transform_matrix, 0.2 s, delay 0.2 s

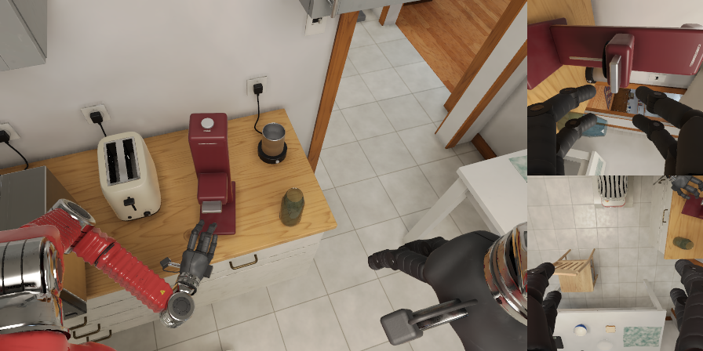R 472 14 1619, 0 0 -100, 0 100 0, 126, tips 18 -74 147, 18 74 147, -18 74 147, -18 -74 147. L 291 444 1017, 50 85 -19, 8 17 98, 42, tips 18 29 146, 18 -29 147, -18 -29 147, -18 29 147. Camera 290 5 1986, 18 50 -84, 95 -30 3
right matrix: -1.000 0.002 -0.001 0.472 0.002 1.000 0.000 0.014 0.001 0.000 -1.000 1.619; gripper: 0.126; thumb: 0.018 -0.074 0.147; index: 0.018 0.074 0.147; middle: -0.018 0.074 0.147; ring: -0.018 -0.074 0.147
left matrix: -0.864 0.079 0.497 0.291 0.503 0.173 0.847 0.444 -0.019 0.982 -0.190 1.017; gripper: 0.042; thumb: 0.018 0.029 0.146; index: 0.018 -0.029 0.147; middle: -0.018 -0.029 0.147; ring: -0.018 0.029 0.147

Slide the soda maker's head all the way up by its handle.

right matrix: -1.000 0.002 0.000 0.472 0.002 1.000 0.000 0.014 0.000 0.000 -1.000 1.619
left matrix: -0.893 0.062 0.445 0.284 0.450 0.128 0.884 0.444 -0.003 0.990 -0.142 1.008; thumb: 0.018 0.029 0.147
